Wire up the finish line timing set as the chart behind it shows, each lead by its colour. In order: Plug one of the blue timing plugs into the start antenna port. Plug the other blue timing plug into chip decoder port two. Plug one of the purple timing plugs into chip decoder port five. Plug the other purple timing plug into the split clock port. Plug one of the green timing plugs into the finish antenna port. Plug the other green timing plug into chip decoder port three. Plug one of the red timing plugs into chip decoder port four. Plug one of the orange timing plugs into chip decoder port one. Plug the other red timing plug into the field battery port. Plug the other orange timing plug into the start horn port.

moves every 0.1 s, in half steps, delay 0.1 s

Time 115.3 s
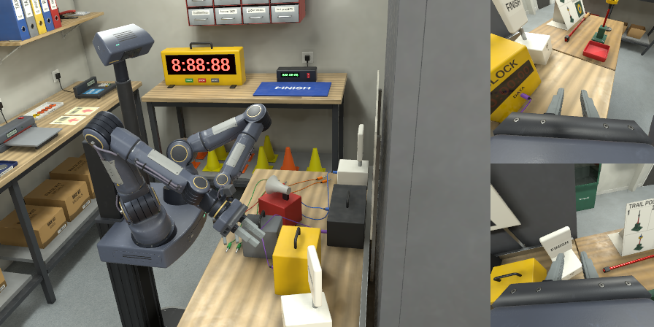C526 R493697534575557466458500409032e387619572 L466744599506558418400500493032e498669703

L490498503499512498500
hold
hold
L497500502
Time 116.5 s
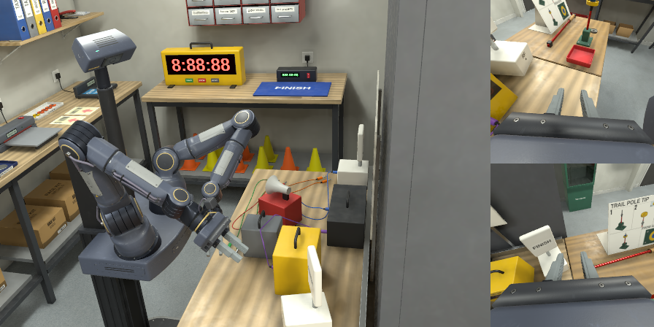C526 R477697513575557466458500409032e371619551 L449744579502557418400501498032e482669683

B482457500
B487469500
B494484499
hold
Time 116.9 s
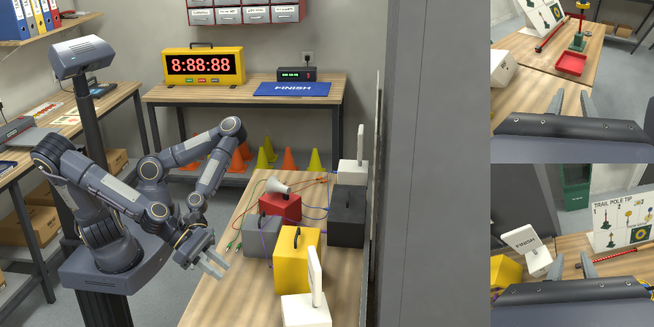C526 R468697500575557466458501409032e362620539 L440744566502557418400501498032e473669672

hold
hold
hold
hold
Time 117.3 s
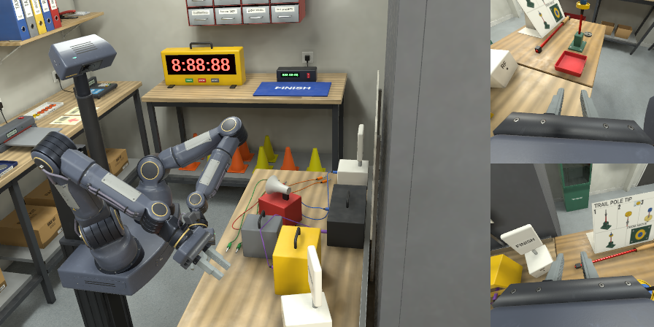C526 R469697501575557466458500409032e362619539 L440744567502557418400500498032e473669671

hold
hold
L505498525
L511498547501500502500
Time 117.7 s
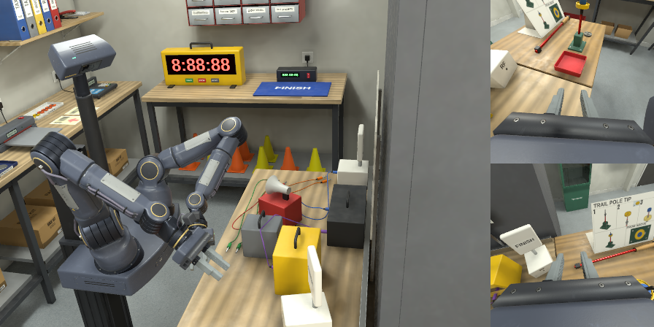C526 R469697501575557466458500409032e362619539 L441744568502557418400500498032e473669673

L518498568
L523500579
L529502594502500499500
L531502605
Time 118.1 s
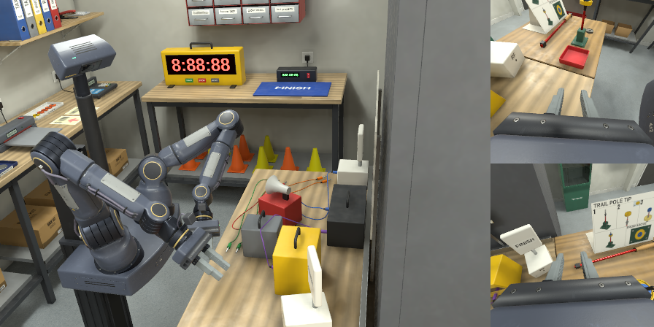C526 R469697501575557466458500409032e362619539 L446744585502558418400500498032e468667693

L531502609
L531504609
L532506611503500501500
L534508610
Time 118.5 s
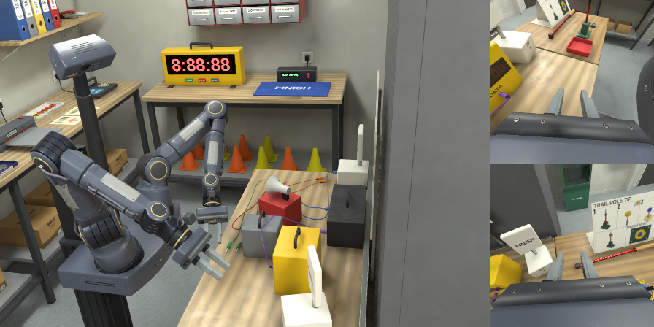C526 R469697501575557466458500409032e362619539 L453745608502559419400500498032e452665718

L533510608
L533512608
L531514605e419504556
L532518606503500501500e428508544
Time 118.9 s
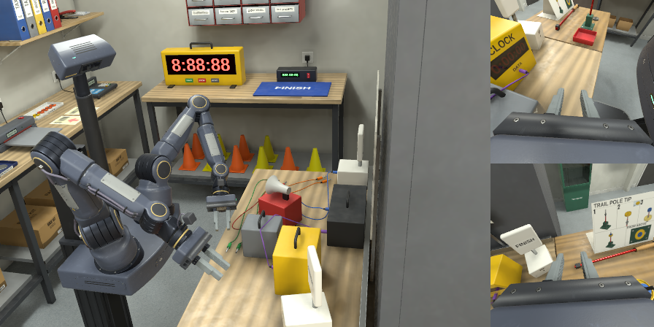C526 R469697501575557466458500409032e362620539 L460748630502559419400500498032e433664733

L532524606e439510535
L530528600e455516526
L530538596e470526524
L526548582e486532520
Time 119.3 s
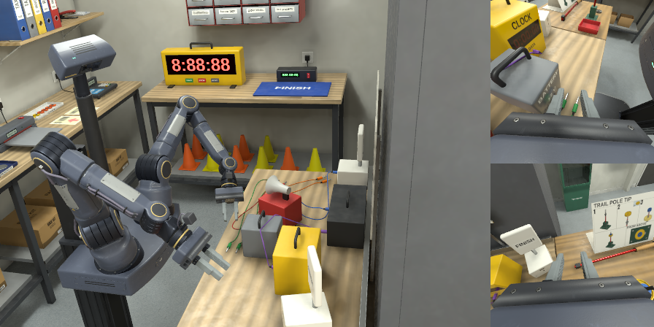C526 R469697501575557466458500409032e362620539 L466754652501560420400500498032e422668740

L519556556e500544516
L512556528502500499500e510548513
L506550506
L501536495
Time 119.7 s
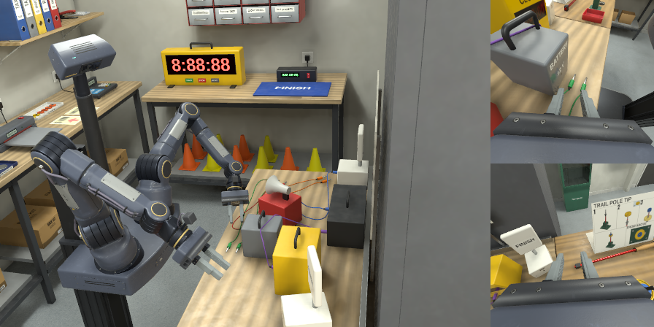C526 R469697501575557466458500409032e362619539 L470765660502560420400500498032e423678743

L500520493
L498506497
hold
hold
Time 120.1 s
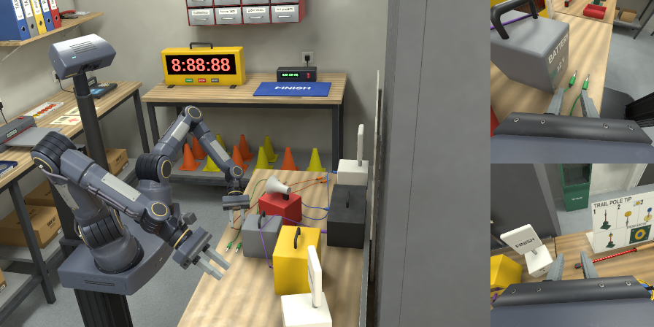C526 R469697501575557466458500409032e362619539 L470768659502560420400500498032e425680743

L499500482501500497500
L501506465500500493500
L498514445502500487500
L498522437501500486500
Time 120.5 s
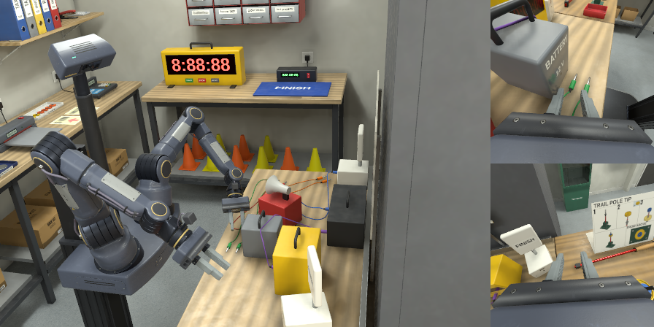C526 R469697501575557466458500409032e362619539 L470769654504561421400504498032e427681742

L498534441499500487500
L500542456499500491500
L499540475
L497528490
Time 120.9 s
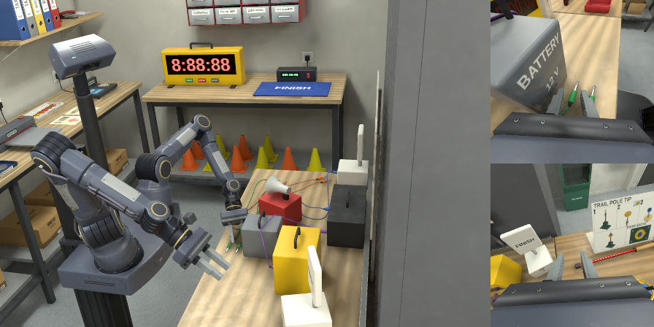C526 R469697501575557466458500409032e362619539 L470778643508560420401512498032e435692740

L497514499502498499500
L498504501
hold
L497498499500500500468
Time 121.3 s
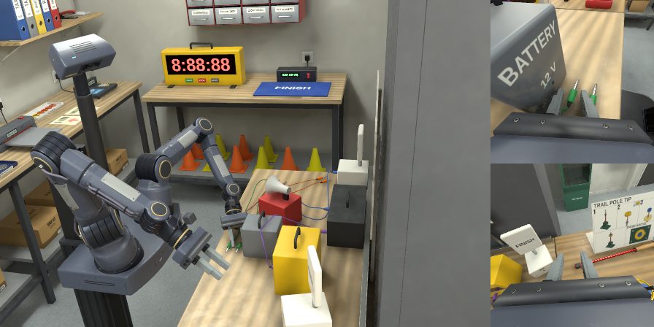C526 R469697501575557466458500409032e362619539 L470780643509560421401512497032e435693740

hold
hold
hold
hold
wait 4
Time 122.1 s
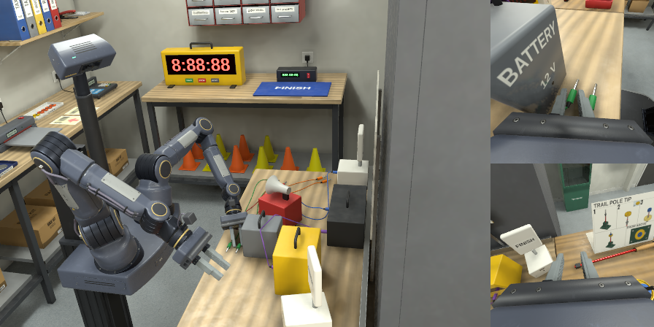C526 R469697501575557466458500409032e362619539 L470780643509560421401512497013e435693740

hold
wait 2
L500488500
L500480500
L497482499
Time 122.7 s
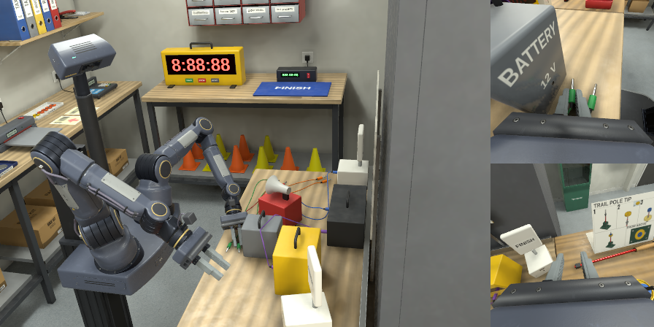C526 R469697501575557466458500409032e362619539 L470778643509560421401512497012e435691740

hold
L498498501
hold
hold
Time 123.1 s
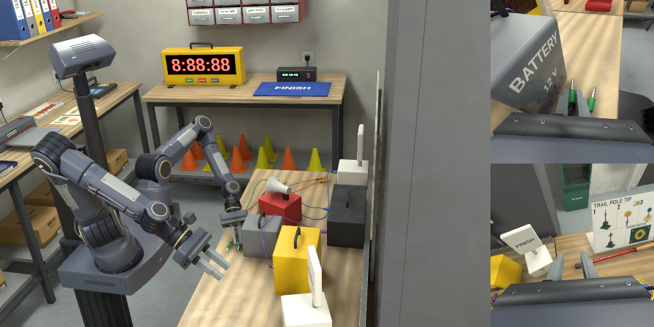C526 R469697501575557466458500409032e362619539 L470777643509560421401512497012e435690740

hold
L498486501
L498474501
L497466499
L498464497
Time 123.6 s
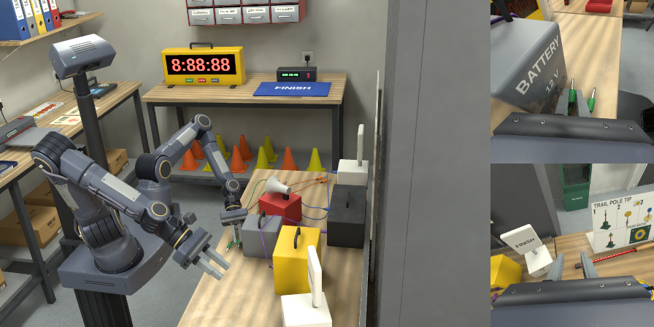C526 R469697501575557466458500409032e362619539 L470774643509561421401512497012e434686740

L499462498e490476499
L497460499
L495454496
L496448489
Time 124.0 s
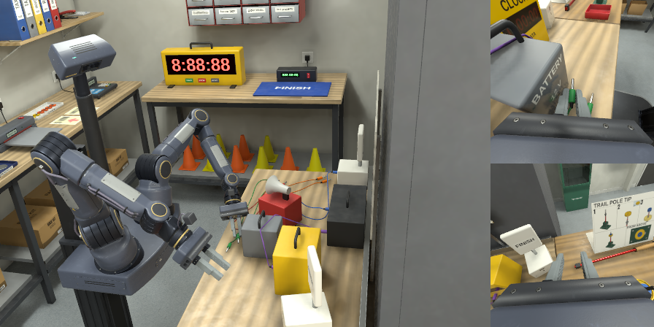C526 R469697501575557466458500409032e362619539 L470766643509561421401512497012e432679739

L491456473
L485468458
L481478447
L479482440
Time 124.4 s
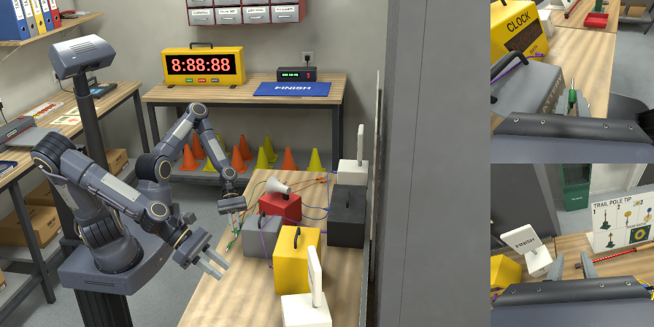C526 R469697501575557466458500409032e362620539 L468758636509561421401512498012e435673736

L478484434
L478484430
L476486419
L477486409
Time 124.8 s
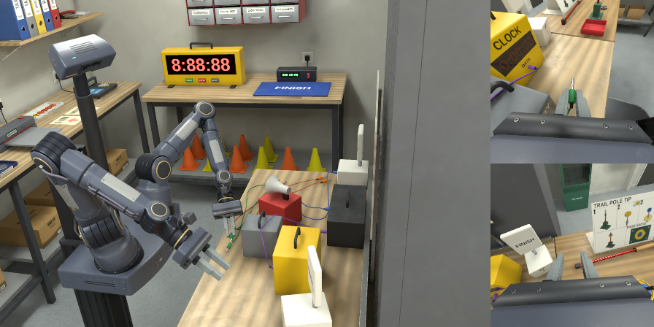C526 R469697501575557466458500409032e362619539 L464755622509560421401512498012e447671726

L486488400
L494492395
L505498393500496500500
L512500394500488500500e566502379
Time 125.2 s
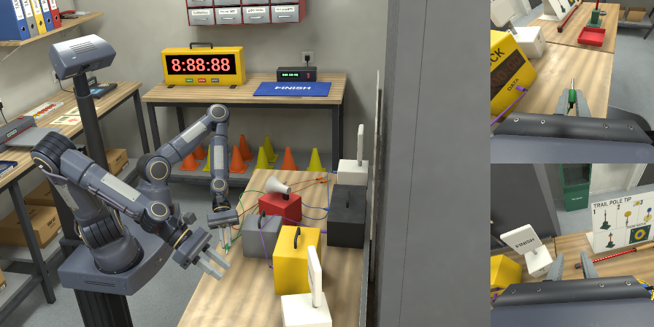C526 R469697501575557466458500409032e362619539 L462753600509560421401511498012e463671706

L517502398500478500500
L520502407500468500500
L519502422498462501500
L519502436498460501500
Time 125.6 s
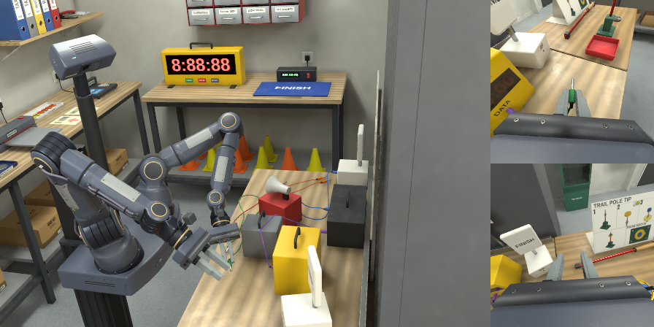C526 R469697501575557466458500409032e362619539 L466754579522561424403510480012e473673682

L516500447498462501500
L513500451499462503500
L514500453499460503500
L513500455498460501500
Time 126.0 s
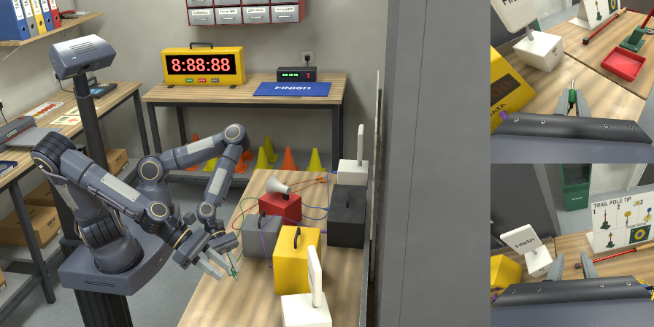C526 R469697501575557466458500409032e362619539 L469755568541561432412508454012e476678663

L512500456498462501500
L513500458498462501500
L513500458497462502500
L512500456497460502500
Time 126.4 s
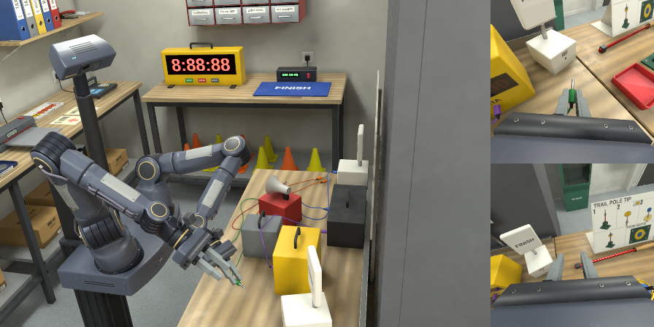C526 R469697501575557466458500409032e362619539 L473755558558561446428507431012e475682646

L513500458498462501500
L511498459498462501500
L511498459496460500500
L510498457496462500500
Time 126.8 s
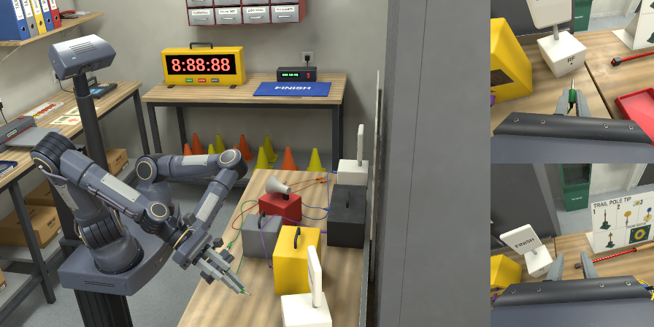C526 R468697501575557466458500409032e362619539 L475755549570561463451504413012e470687629

L509498460497462499500
L509498460497462499500
L509500460496464500500
L508502463496464500500
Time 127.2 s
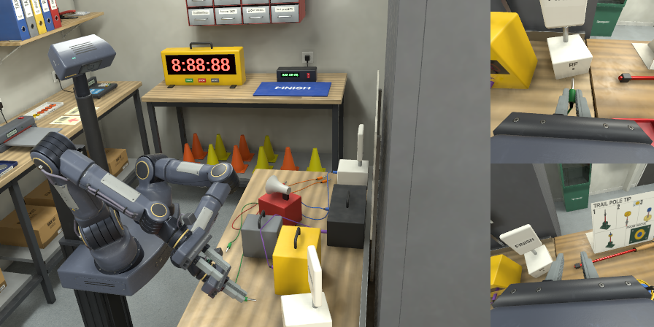C526 R468697501575557466458500409032e362619539 L478756540578561483477503403012e461692614

L506508466497468499500
L506516471497472499500
L513530479497478499500
L521540488497486499500
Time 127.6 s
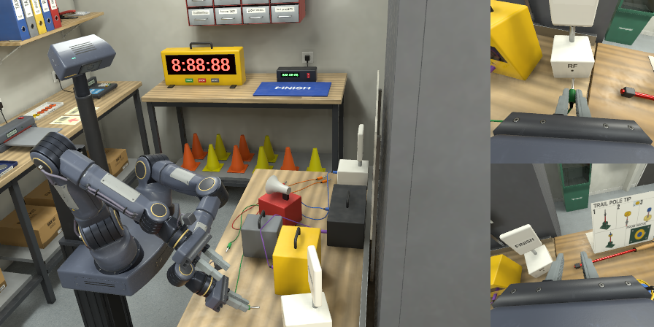C526 R468697501575557466458500409032e362619539 L480759533579561501500501400012e451699603

L534544494499494498500
L541542499500498500500
L541536504
L535526505
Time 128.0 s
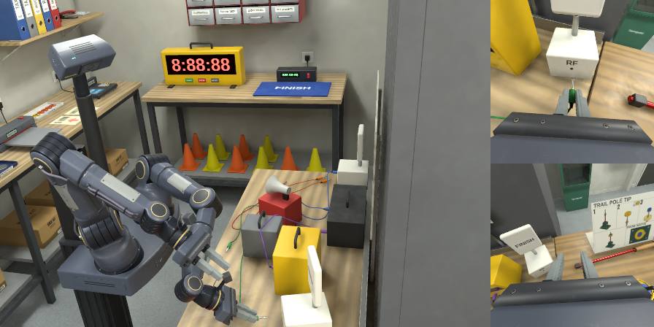C526 R469697501575557466458500409032e362619539 L487768531579561504505501400012e449706602

L518512503
hold
hold
hold
hold
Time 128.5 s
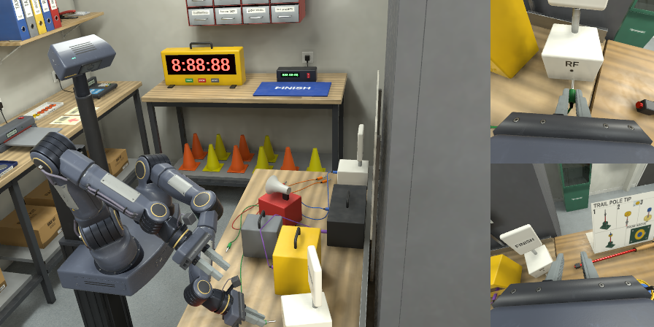C526 R468697501575557466458500409032e362619539 L491771532579561504504501400012e449707602

L499498503
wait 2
L508496507
L518494511498500501500
L522494510
L520494507
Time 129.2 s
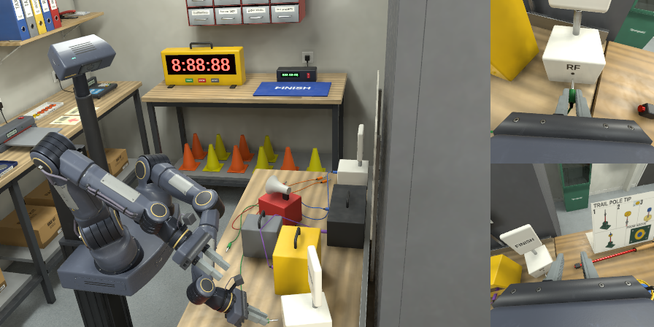C526 R469697501575557466458500409032e362619539 L494770533579561504504500400012e451706604

L516496504
L515498503
L515498503
L519498505
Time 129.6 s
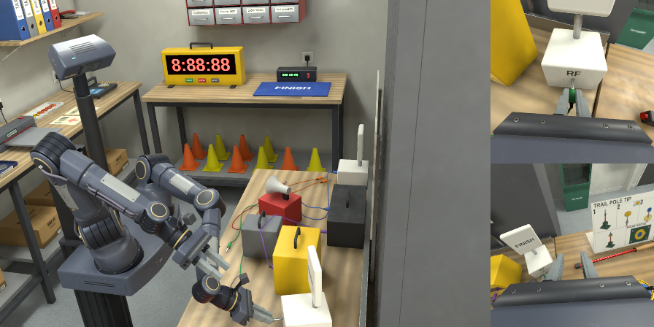C526 R468697501575557466458500409032e362619539 L497771533579561504504500400013e451707604

L524496505
L524498505
L526498506
L528498505
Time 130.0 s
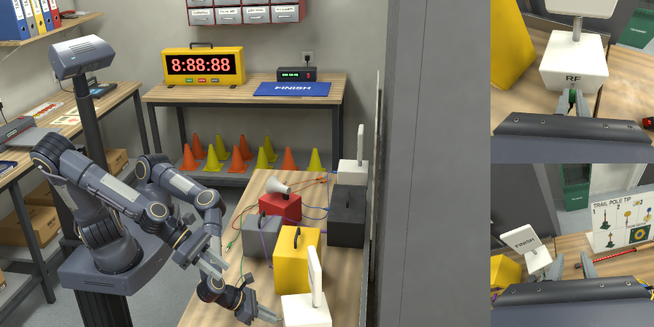C526 R468697501575557466458500409032e362619539 L501771533578562503504500400012e452707605

L526496506
L528496505
hold
L514496504
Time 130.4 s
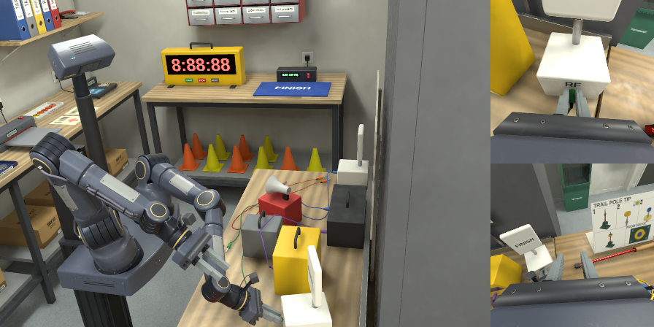C526 R468697501575557466458500409032e362620539 L504771533578562503504500400012e452708605

hold
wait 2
L503494505
L498494504
L496494505
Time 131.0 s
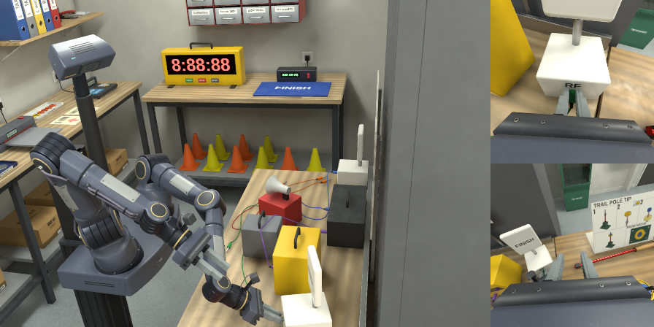C526 R469697501575557466458500409032e362619539 L504771533578562503504500400012e452707605

hold
L498494504499498498500
hold
hold
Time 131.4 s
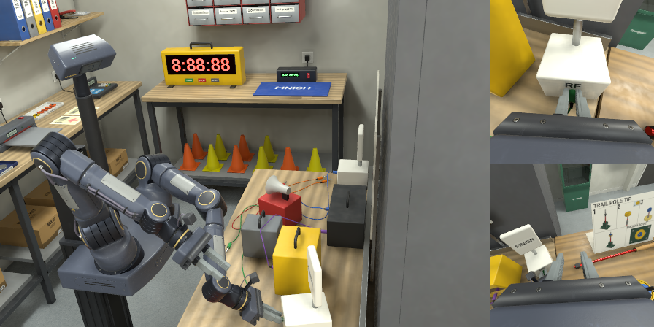C526 R469697501575557466458500409032e362619540 L504771533579562503504499400012e452707605

L498494504501498497510
L496494505501498497509
hold
L496494505500500500500
hold
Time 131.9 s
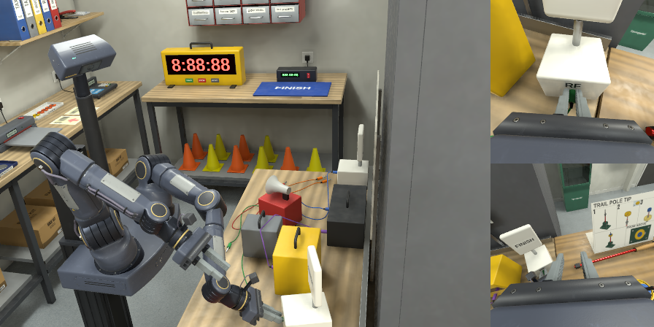C526 R469697501575557466458500409032e362619540 L504771533579561503505500400016e452707605

hold
L498498501
L496486500
L489474502
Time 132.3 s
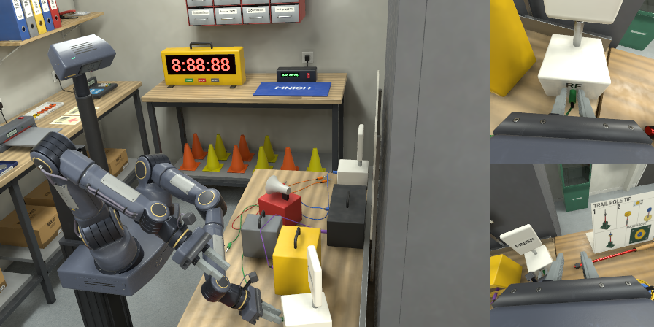C526 R468697501575557466458500409032e362619539 L504770533579561503505500400021e452707605

L486462504
L484456509500500500511
L478444522
L468438541
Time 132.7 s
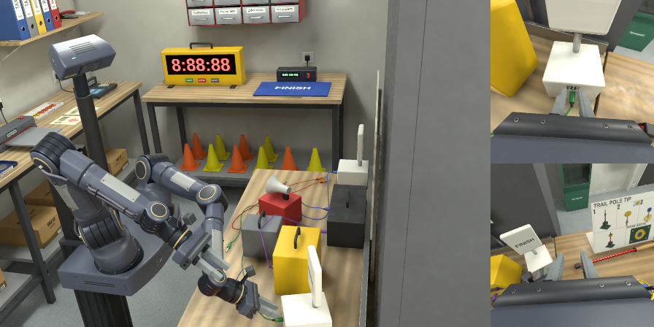C526 R468697501575557466458500409032e362619539 L501762534579561503504500400021e455700608

L461440564
L454446580
L451454591501504502500
L449460596500510504500
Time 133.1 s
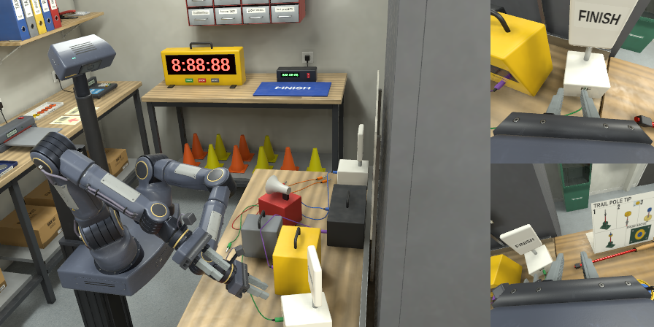C526 R469697501575557466458500409032e362619539 L492750548579561502503499400032e465688621

L452470597501518506500
L455474598501524506500e538466598
L459480593502530508500
L462484582503534510500
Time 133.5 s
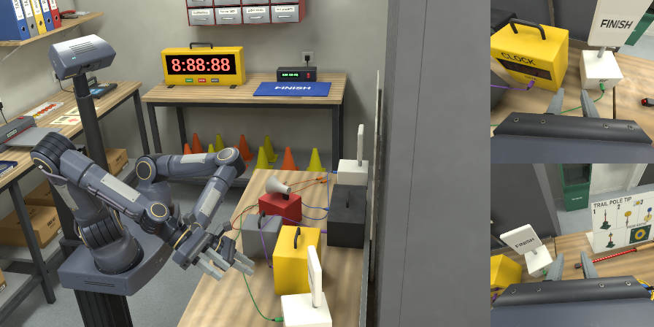C526 R469697501575557466458500409032e362619539 L483743567576564491488499401032e473680641

L466490573504536511500
L471494565504536511500
L474496559504538511500
L476498555505538509500
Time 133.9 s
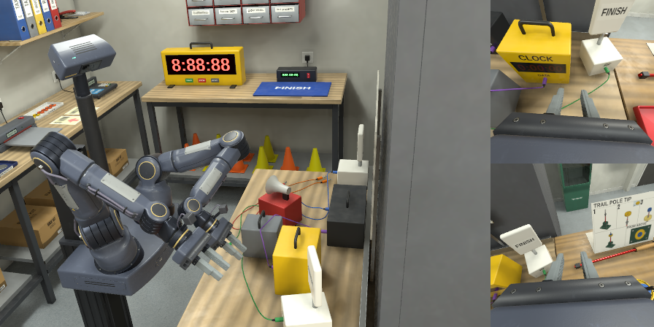C526 R469697501575557466458500409032e362619539 L476741582567570473463500407032e475674663

L477498552505538509500e490486607
L479498551505538509500
L481500550505538509500
L481502550507538508500
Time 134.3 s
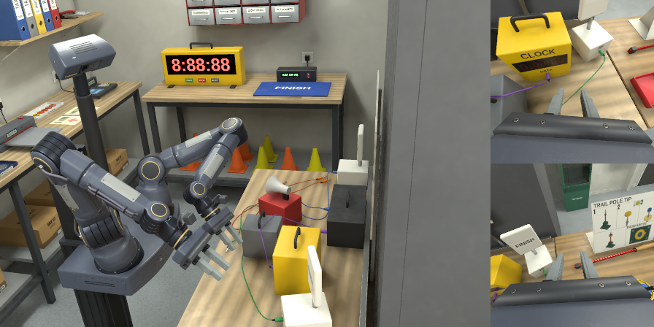C526 R469697501575557466458500409032e362619539 L472741593553574459438500421032e471670686

L480502549507538508500
L481502550507538508500e449468587
L483504551508538507500e445464576
L484506553510538506500e441458562
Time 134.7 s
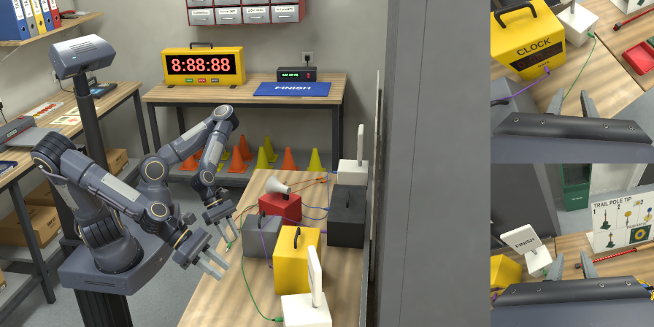C526 R469697501575557466458500409032e362619539 L468742603536579451419500441032e461663703

L484506556510538506500e438452552
L485506557510538506500
L487508561509538504500
L488510563508540502500
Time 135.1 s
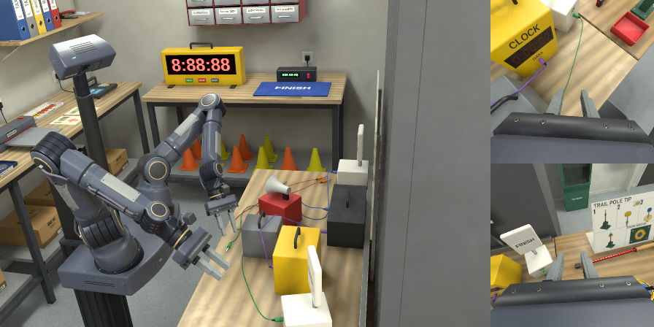C526 R469697501575557466458500409032e362619539 L465743615519584449406500465032e449654713

L488512563508538502500
L488516567510538501500
L489520576510538501500
L490524582510538501500
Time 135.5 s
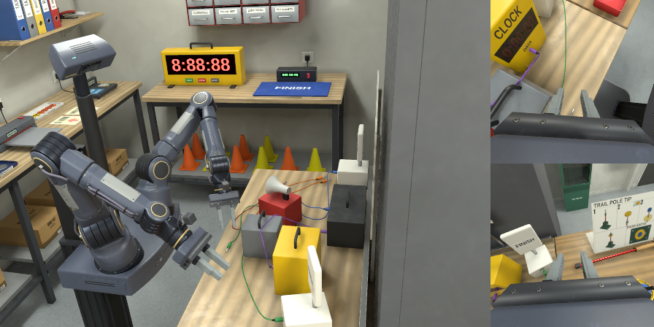C526 R469697501575557466458500409032e362619539 L463746628505587451400501491032e441662726

L491532593510538501500
L494540594509536499500
L495550584508532498500
L498554564508524498500e483544526
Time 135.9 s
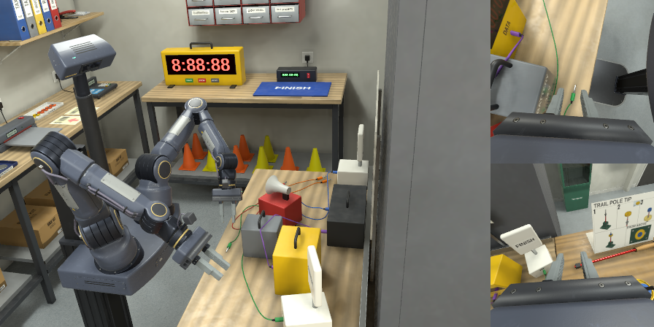C526 R469697501575557466458500409032e362619539 L462753648493590457401500517032e432672737

L498548536506514499500
L496536514
L497520502
hold
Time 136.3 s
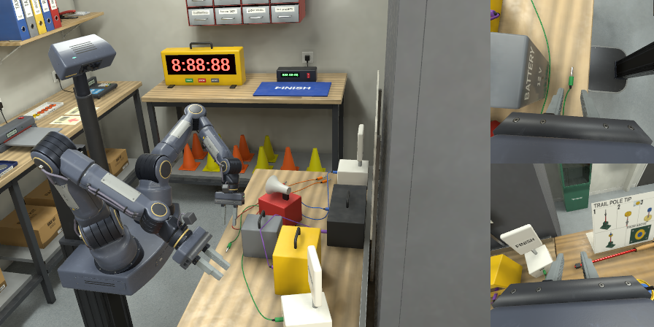C526 R469697501575557466458500409032e362619539 L462763654489591460403500526032e432678739

hold
hold
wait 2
L499498498
hold
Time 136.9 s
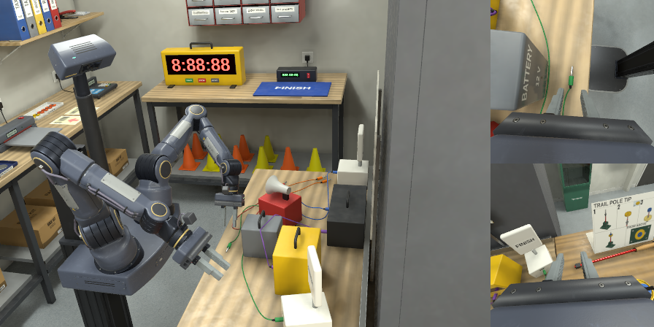C526 R469697501575557466458500409032e362619539 L462763654490591460403500525032e432677739

hold
hold
L496508489
L493520476
L494540469
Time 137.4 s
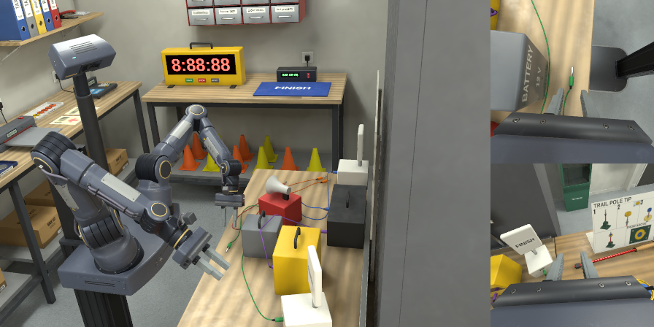C526 R469697501575557466458500409032e362619539 L462764652490591460403500525032e435679738

L494556469
L494560478
L495558487
L496546493
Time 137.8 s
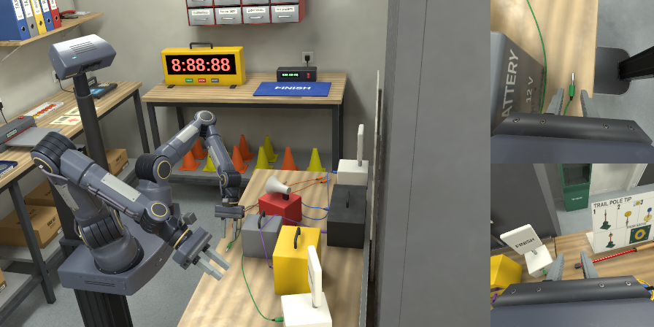C526 R469697501575557466458500409032e362619539 L461776647490591460403500525032e443687734

L499528498
L498512501
hold
L497500499500502500500
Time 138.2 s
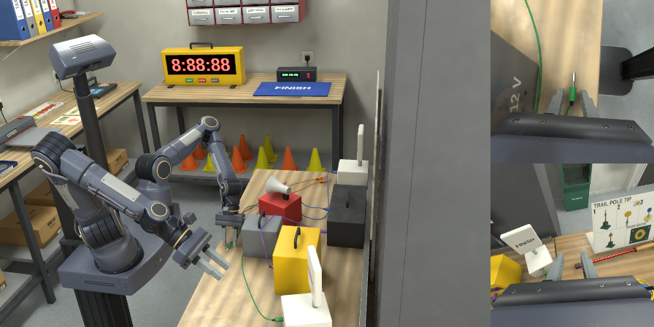C526 R469697501575557466458500409032e362619539 L461781646490591460403500525032e444690734

L497500499500502500468
hold
hold
hold
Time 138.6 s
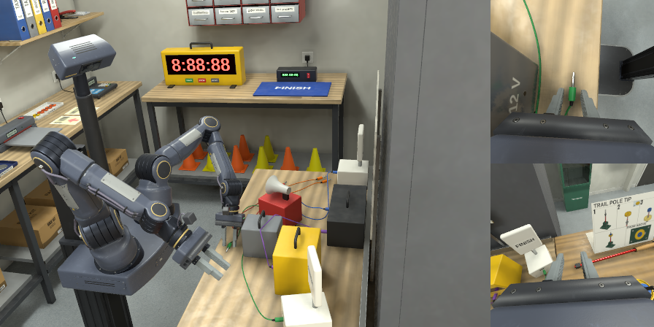C526 R469697501575557466458500409032e362619539 L460781646489591460404500526026e444690734

hold
hold
hold
hold
L500482500e493496504
